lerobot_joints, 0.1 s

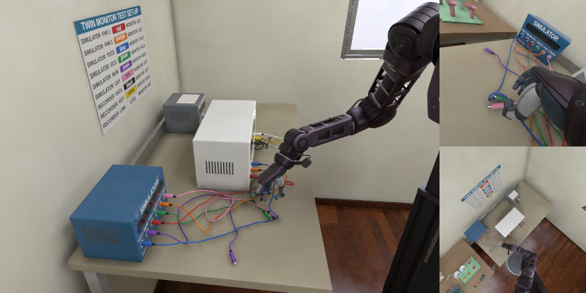R joints -27 27 14 104 42 -44 5, 325 -310 58, 4 25 -97, 98 -19 -1, 13, tips 14 21 90, 14 57 92, 5 36 62, -8 34 55, -18 32 50. Torso joints 854. Base. Camera 716 310 666, -31 -81 -49, -93 37 -4
{"j1.pos": -27.4, "j2.pos": 26.8, "j3.pos": 13.8, "j4.pos": 104.5, "j5.pos": 42.3, "j6.pos": -44.2, "j7.pos": 4.5, "grip.pos": 16, "thumb_x.pos": 14.1, "thumb_y.pos": 21.2, "thumb_z.pos": 90.1, "index_x.pos": 14.3, "index_y.pos": 57.5, "index_z.pos": 91.6, "middle_x.pos": 5.1, "middle_y.pos": 36.2, "middle_z.pos": 62.0, "ring_x.pos": -8.3, "ring_y.pos": 34.2, "ring_z.pos": 55.3, "little_x.pos": -18.2, "little_y.pos": 32.5, "little_z.pos": 49.8, "t1.pos": 853.8, "forward.pos": 0.0, "left.pos": 0.0, "turn_left.pos": 0.0}

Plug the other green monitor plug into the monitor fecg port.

{"j1.pos": -25.4, "j2.pos": 20.2, "j3.pos": 13.9, "j4.pos": 104.8, "j5.pos": 28.8, "j6.pos": -45.6, "j7.pos": 9.3, "grip.pos": 16, "thumb_x.pos": 14.1, "thumb_y.pos": 21.2, "thumb_z.pos": 90.1, "index_x.pos": 14.3, "index_y.pos": 57.5, "index_z.pos": 91.5, "middle_x.pos": 5.1, "middle_y.pos": 36.2, "middle_z.pos": 62.2, "ring_x.pos": -8.3, "ring_y.pos": 34.2, "ring_z.pos": 55.4, "little_x.pos": -18.0, "little_y.pos": 32.5, "little_z.pos": 49.9, "t1.pos": 853.8, "forward.pos": 0.0, "left.pos": 0.0, "turn_left.pos": 0.0}
